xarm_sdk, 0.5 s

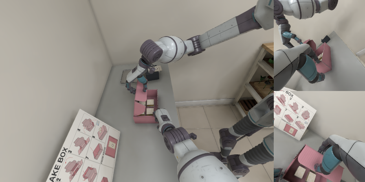R 668 -102 1015, -10 -1 -100, 99 4 -10, 42, tips 21 27 153, 30 89 154, 6 91 154. L 562 24 882, 35 -30 -89, -23 89 -39, 27, tips 22 -26 154, 22 -92 155, 8 -54 93. Base. Camera 515 432 1549, 21 -69 -69, -98 -13 -17
right.set_servo_cartesian([668.1, -102.3, 1015.1, -174.4, 0.2, 92.4])
right.set_gripper_position(302)
right.move_thumb(21.4, 27.2, 152.7)
right.move_index(29.9, 88.9, 153.9)
right.move_middle(6.1, 90.7, 154.1)
left.set_servo_cartesian([561.9, 24.2, 881.6, -156.2, 14.2, -159.0])
left.set_gripper_position(193)
left.move_thumb(21.5, -25.6, 153.6)
left.move_index(21.5, -92.3, 155.2)
left.move_middle(8.5, -53.9, 93.2)
base.move(0.0, 0.0, 0.0)

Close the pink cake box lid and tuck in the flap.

right.set_servo_cartesian([634.7, -104.6, 985.1, -188.6, 0.0, 92.3])
right.set_gripper_position(177)
right.move_thumb(21.4, 32.0, 152.9)
right.move_index(29.9, 84.6, 154.1)
right.move_middle(6.1, 88.3, 154.0)
left.set_servo_cartesian([563.3, 24.7, 875.6, -157.4, 14.2, -159.2])
left.set_gripper_position(178)
left.move_thumb(21.7, -25.6, 153.6)
left.move_index(22.5, -87.3, 154.2)
left.move_middle(8.4, -53.9, 93.3)
